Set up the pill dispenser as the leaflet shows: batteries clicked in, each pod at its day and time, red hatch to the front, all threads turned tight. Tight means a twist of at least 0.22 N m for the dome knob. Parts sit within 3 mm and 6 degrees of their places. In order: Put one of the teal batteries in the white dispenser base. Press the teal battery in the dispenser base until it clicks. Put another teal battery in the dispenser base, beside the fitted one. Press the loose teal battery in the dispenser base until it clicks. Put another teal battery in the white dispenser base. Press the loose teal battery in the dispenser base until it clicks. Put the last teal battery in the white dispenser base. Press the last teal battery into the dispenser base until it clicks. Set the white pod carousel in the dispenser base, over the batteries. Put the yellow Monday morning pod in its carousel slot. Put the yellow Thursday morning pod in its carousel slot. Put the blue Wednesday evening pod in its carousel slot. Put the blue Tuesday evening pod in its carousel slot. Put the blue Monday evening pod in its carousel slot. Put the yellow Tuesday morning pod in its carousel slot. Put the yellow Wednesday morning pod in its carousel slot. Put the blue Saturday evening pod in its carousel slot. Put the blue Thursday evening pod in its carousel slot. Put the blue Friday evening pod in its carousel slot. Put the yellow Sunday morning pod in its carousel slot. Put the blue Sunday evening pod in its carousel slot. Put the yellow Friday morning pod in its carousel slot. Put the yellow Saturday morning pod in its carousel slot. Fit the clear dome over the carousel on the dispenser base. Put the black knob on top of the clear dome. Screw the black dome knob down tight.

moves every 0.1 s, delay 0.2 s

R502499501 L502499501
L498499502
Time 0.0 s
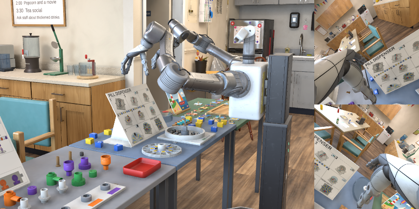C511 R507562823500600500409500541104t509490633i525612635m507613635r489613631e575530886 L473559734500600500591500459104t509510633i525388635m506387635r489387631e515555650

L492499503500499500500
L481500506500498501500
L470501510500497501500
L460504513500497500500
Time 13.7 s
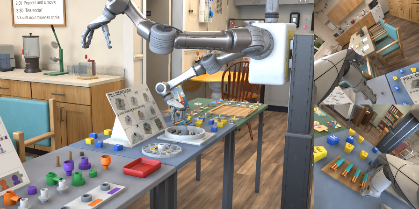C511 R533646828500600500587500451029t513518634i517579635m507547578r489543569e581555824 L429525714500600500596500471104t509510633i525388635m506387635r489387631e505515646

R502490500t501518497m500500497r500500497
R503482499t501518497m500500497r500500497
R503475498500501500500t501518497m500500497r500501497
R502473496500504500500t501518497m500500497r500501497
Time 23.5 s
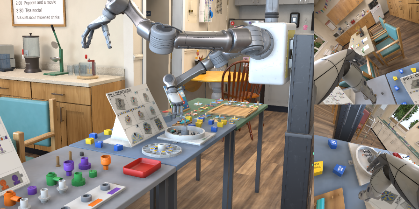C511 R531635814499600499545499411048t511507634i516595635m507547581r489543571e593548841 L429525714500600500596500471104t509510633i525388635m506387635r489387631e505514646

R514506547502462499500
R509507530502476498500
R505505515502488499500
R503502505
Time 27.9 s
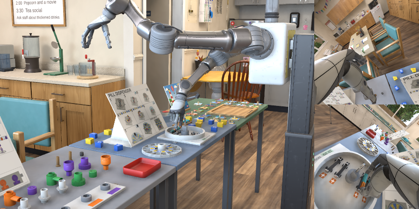C511 R529639772501600500452500412029t513518634i517579636m507548568r489547560e594545843 L429525714500600500596500471104t509510633i525388635m506387635r489387631e505514646

Rt501518497
Rt501518497
Rt501518497
Rt502518497
Rt502518497
Rt502518497
R500500500500501501500t502518497
R500501500500503501500t502518497
R501504500t502518497
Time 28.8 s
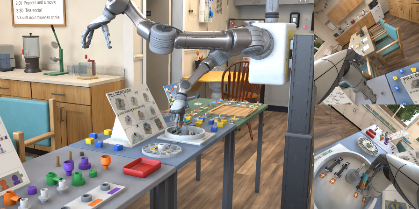C511 R528639772501600500452500412029t513518634i517579636m507548568r489547560e594545843 L429525714500600500596500471104t509510633i525388635m506387635r489387631e505514646

R501506500t502518497
R501506500t502518497
R501504500t502518497
Rt502518497
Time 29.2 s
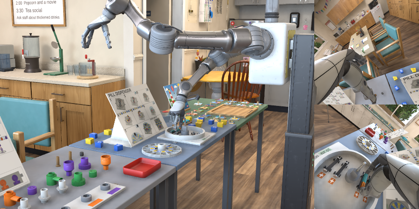C511 R528641773500600500449500414029t513518634i517579636m507548568r489547560e594546843 L429525714500600500596500471104t509510633i525388635m506387635r489387631e505514646

Rt502518497
Rt502518497
Rt502518497
R501499500500501500500t501514498i501487497
Rt500505499i500495499
R502498500t500499500i500501500
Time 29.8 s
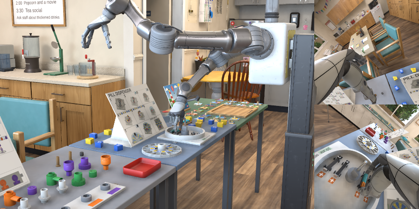C511 R528642772500600500449500414029t513518634i517579636m507548568r489547560e594547843 L429525714500600500596500471104t509510633i525388635m506387635r489387631e505514646

hold
R501497500t500499500
R501495500i500501500
R501492500t499497500i500503500
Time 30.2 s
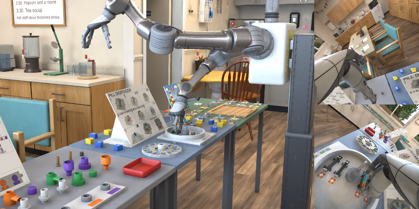C511 R528642773500600500449500414032t513516634i517580636m507548568r489547560e594547843 L429525714500600500596500471104t509510633i525388635m506387635r489387631e505514646

R502491500t499496500i500507500m500499504r500498503
R502492500m500498507r500497507
R502494500t500499500i500503500m500498508r500497507
R501497500t501502500m500500507r500498507
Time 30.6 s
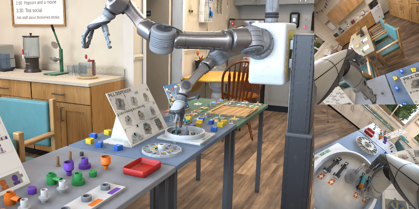C511 R528639772500600500449500414038t512512634i517586636m507547571r489545563e594544844 L429525714500600500596500471104t509510633i525388635m506387635r489387631e505514646

Rm500501505r500499505
hold
Ri500498499m500500502r500500502
Rt501504501i500495500
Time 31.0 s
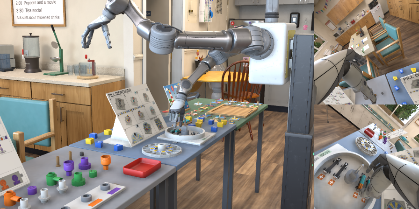C511 R528638772500600500449500414036t513514634i517587636m507547579r489543571e594543844 L429525714500600500596500471104t509510633i525388635m506387635r489387631e505514646

R501499500501501501500t501507500i500492500
R501500500501500501500t502510500i500490500
R502500499500499500500t502509500i500490500
Rt501509500i499495500
R501499500t500502500i499496500
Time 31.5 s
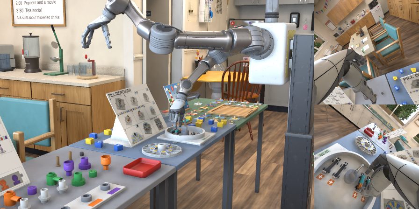C511 R528638773499600501449500414026t514521634i517579636m507547580r489543571e593543844 L429525714500600500596500471104t509510633i525388635m506387635r489387631e505514646

Rt501503500i500498500
R501500500t500502499i501495499
R501502500t501511498i502487497m500500498r500501498
R501503500t500501500i499500500m500500501r500501500
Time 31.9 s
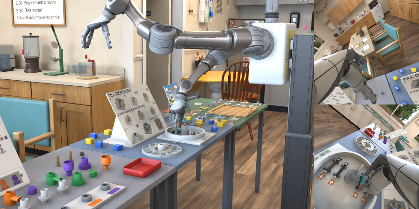C511 R528638772500600500449500414016t515528634i516572636m507547580r489543571e593543843 L429525714500600500596500471104t509510633i525388635m506387635r489387631e505514646

R502503500t500504499i500496499m500501500r500500499
R502504500t499496501i499507501m500500501r500500501
R501504500i499507501
R501505500i499508502r500500501
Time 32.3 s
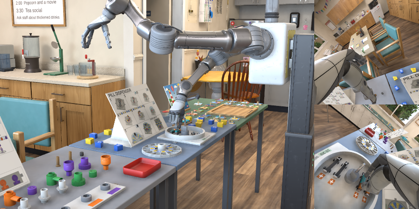C511 R528640772500600500449500414008t516533633i517566634m507547580r489544571e594545843 L429525714500600500596500471104t509510633i525388635m506387635r489387631e505514646

R501507501t499496501i499508502
R501507501i499507502
R502507501t499495501i499507501
R502508501t499495502
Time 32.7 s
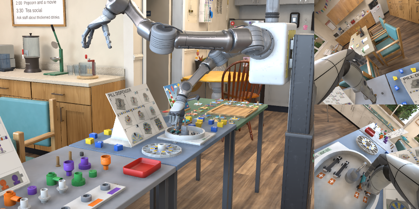C511 R528641772500600500449500414010t516532633i517569635m507547580r489544571e594546843 L429525714500600500596500471104t509510633i525388635m506387635r489387631e505515646

R501499501t499494502i498508502
Ri498509502
Ri499503501
Rt500501499i500497499
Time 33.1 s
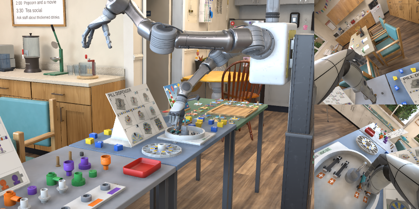C511 R528641772500600500449500414013t515530634i516573636m507547580r489544571e594546843 L429525714500600500596500471104t509510633i525388635m506387635r489387631e505515646

Ri501495499
Rt501503499
R502497500t500500499i500500499
R502493500t499496500i500505500
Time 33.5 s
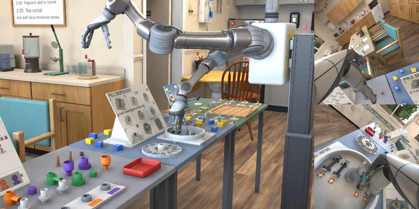C511 R528641773500600500449500414017t515527635i516574636m507547580r489544571e593546843 L429525714500600500596500471104t509510633i525388635m506387635r489387631e505514646

R503487505500497500500t499492500i500508500
R504484516500489500500t498490500i500511500
R507485530500480500500t498489500i500511500
R510491546499471500500t498489500i500511500
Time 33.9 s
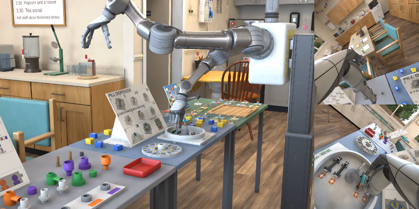C511 R528637774500600501452500412024t514523634i516579636m507547580r489544571e596544845 L428525714500600500596500471104t509510633i525388635m506387635r489387631e505514646

R512496556499465500500t498489500i500511500
R512499560500462499500
R512500561500460499500
R512500560500460499500
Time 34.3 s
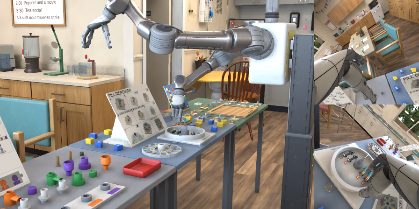C511 R532634794499600500495500400044t512509634i516593636m507547580r489544571e602548848 L429525714500600500596500471104t509510633i525388635m506387635r489387631e505514646

R512499559501461499500
R512499560502460499500
R512500559502461499500
R511504554502464499500
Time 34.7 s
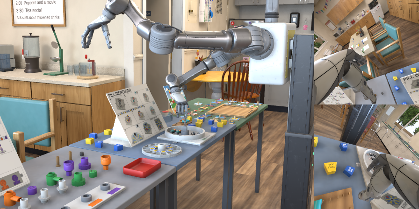C511 R537635816499600498544499410048t511507634i516595635m507547580r489544571e598547846 L429525714500600500596500471104t509510633i525388635m506387635r489387631e505514646

R510507546502470499500
R507507530502480499500
R505505515502489499500
R503503505
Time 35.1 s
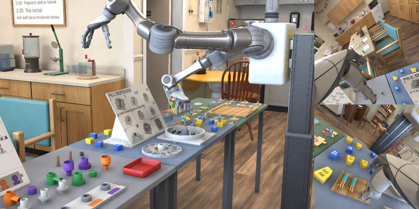C511 R541637841500600498584499446048t511507634i516595635m507547580r489544571e590547839 L429525714500600500596500471104t509510633i525388635m506387635r489387631e505514646

R502500501
hold
hold
hold
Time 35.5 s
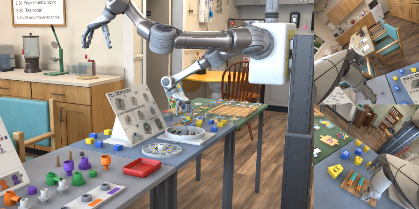C511 R542638843500600500587499452048t511507634i516595635m507547580r489544571e589547838 L429525714500600500596500471104t509510633i525388635m506387635r489387631e505514646

hold
hold
R502499499
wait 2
R502505499t500499500i500499500
R502511499500500501500t500502500i500495500
R502515499t501506500i500492500
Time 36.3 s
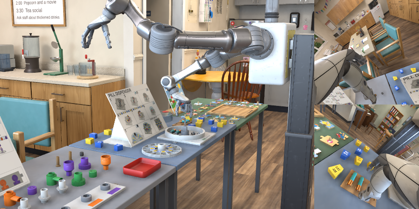C511 R542638843500600500587500451048t511507634i516595635m507547580r489544571e589548837 L429525714500600500596500471104t509510633i525388635m506387635r489387631e505514646

R501515500t502509500i500490500
R501511499t502509500i500489500
R502506499t502509500i500494500
Rt501508500i500495500
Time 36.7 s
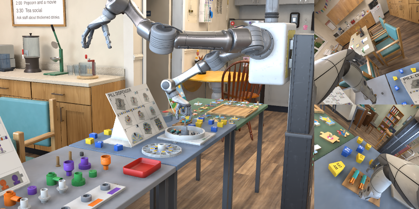C511 R541645843500600500587500451037t512513634i516586635m507547580r489544571e587553833 L429525714500600500596500471104t509510633i525388635m506387635r489387631e505514646

Rt500498500i500499500
Rt499501499i500492499r500500499
Rt500508498i502486497m500500497r500500497
Rt501515498i502483497
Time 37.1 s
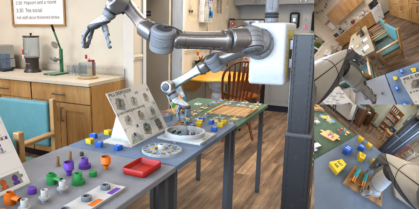C511 R541646843500600500587500451031t513517634i516582636m507547580r489544571e587554833 L429525714500600500596500471104t509510633i525388635m506387635r489387631e505514646

R502497499t501516498i502486497m500500496r500500497
R502491499t501519497i501484497m500500497r500500497
R502483499t501519497m500500497r500500497
R503472499t501519497m500500497r500500497
